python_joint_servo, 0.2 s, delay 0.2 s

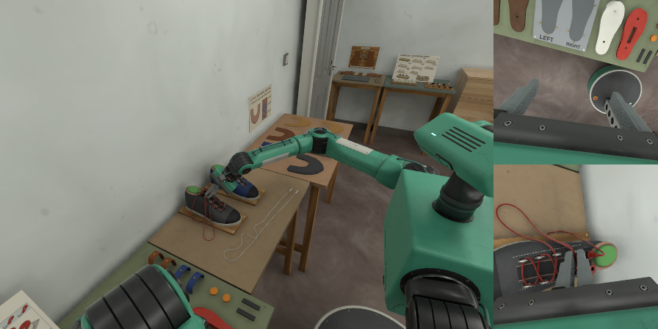R joints 91 30 -93 81 68 -49 -35, 809 -88 136, 63 31 -72, 76 -3 65, 5. L joints 165 70 -139 94 113 -112 19, 456 533 367, 0 0 -100, 0 -100 0, 110. Torso joints 534. Base. Camera 314 599 817, 35 -76 -54, -91 -41 -2
right.servo_j([1.589, 0.516, -1.616, 1.412, 1.189, -0.850, -0.607])
right.gripper.move(0.005)
left.servo_j([2.880, 1.227, -2.426, 1.649, 1.965, -1.954, 0.323])
left.gripper.move(0.110)
torso.move(0.534)
base.move(0.000, 0.000, 0.000)

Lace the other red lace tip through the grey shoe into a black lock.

right.servo_j([1.582, 0.526, -1.614, 1.406, 1.197, -0.842, -0.626])
right.gripper.move(0.000)
